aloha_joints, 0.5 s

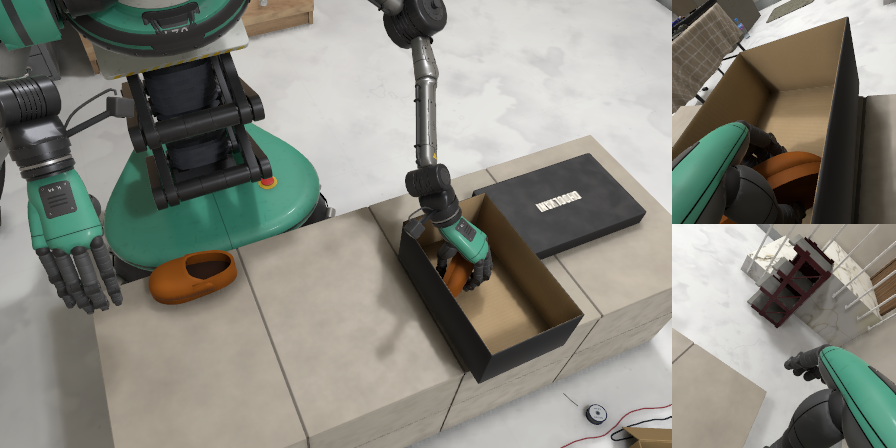R joints 50 33 -14 135 28 -108 33, 540 -193 369, 0 0 -100, 100 1 0, 96, tips 15 -12 123, 21 106 124, 4 106 125, -13 107 122, -28 104 102. L joints 35 54 -37 92 10 -51 88, 577 379 44, 9 -10 -99, -77 -64 0, 36, tips 15 -18 125, 21 -68 125, 4 -69 126, -13 -71 122, -28 -64 109. Torso joints 23. Camera 1048 -70 985, -57 23 -78, 38 92 0
[0.611, 0.936, -0.645, 1.604, 0.172, -0.887, 1.529, 0.37, 0.015, -0.018, 0.125, 0.021, -0.068, 0.125, 0.004, -0.069, 0.126, -0.013, -0.071, 0.122, -0.028, -0.064, 0.109, 0.878, 0.572, -0.239, 2.363, 0.488, -1.886, 0.576, 1.00, 0.015, -0.012, 0.123, 0.021, 0.106, 0.124, 0.004, 0.106, 0.125, -0.013, 0.107, 0.122, -0.028, 0.104, 0.102, 0.023]

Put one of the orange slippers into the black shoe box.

[0.618, 0.933, -0.649, 1.599, 0.177, -0.895, 1.520, 0.49, 0.015, -0.012, 0.125, 0.021, -0.077, 0.125, 0.004, -0.078, 0.126, -0.013, -0.079, 0.122, -0.028, -0.073, 0.109, 0.877, 0.571, -0.240, 2.363, 0.488, -1.885, 0.576, 1.00, 0.015, -0.012, 0.123, 0.021, 0.106, 0.124, 0.004, 0.106, 0.125, -0.013, 0.107, 0.122, -0.028, 0.104, 0.102, 0.023]
